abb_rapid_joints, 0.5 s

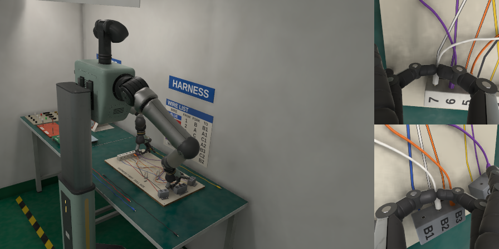R joints 25 58 -87 109 1 -40 91, 393 -215 31, 47 18 -87, 88 -7 46, 0, tips 0 -9 129, 23 78 145, 0 7 131, -23 87 141. L joints 45 43 -77 83 -58 -20 120, 467 222 34, 1 -18 -98, -100 -4 -1, 0, tips 0 9 129, 23 -89 140, 0 -7 131, -23 -78 145. Torso joints 927. Base. Camera -666 -1316 977, 67 66 -34, 72 -68 9
T_ROB_R: MoveAbsJ [24.6,58.4,-87.0,109.1,1.3,-40.2,91.5], vmax, fine, tool0;
T_ROB_R: g_MoveTo 0.0;
T_ROB_R: Set_thumb [0.0,-9.2,129.1];
T_ROB_R: Set_index [23.0,78.0,145.4];
T_ROB_R: Set_middle [0.0,6.8,131.5];
T_ROB_R: Set_ring [-23.0,86.8,141.5];
T_ROB_L: MoveAbsJ [44.9,43.4,-77.4,83.5,-58.2,-19.6,119.8], vmax, fine, tool0;
T_ROB_L: g_MoveTo 0.0;
T_ROB_L: Set_thumb [0.0,8.9,129.3];
T_ROB_L: Set_index [23.0,-88.7,140.2];
T_ROB_L: Set_middle [0.0,-7.0,131.3];
T_ROB_L: Set_ring [-23.0,-77.8,145.2];
Set_torso [927.2];
Set_base [0.0,0.0,0.0];

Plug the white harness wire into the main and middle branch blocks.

T_ROB_R: MoveAbsJ [24.4,60.2,-86.6,108.8,0.8,-40.0,91.5], vmax, fine, tool0;
T_ROB_R: Set_thumb [0.0,9.6,114.9];
T_ROB_R: Set_index [23.0,77.9,145.4];
T_ROB_R: Set_middle [0.0,-22.1,106.2];
T_ROB_R: Set_ring [-23.0,88.9,140.0];
T_ROB_L: MoveAbsJ [47.4,41.3,-77.9,77.3,-64.7,-17.1,119.3], vmax, fine, tool0;
T_ROB_L: g_MoveTo 0.5;
T_ROB_L: Set_thumb [0.0,-2.9,121.6];
T_ROB_L: Set_index [23.0,-91.7,138.2];
T_ROB_L: Set_middle [0.0,11.9,118.7];
T_ROB_L: Set_ring [-23.0,-84.0,141.9];
Set_base [-0.1,0.0,0.0];
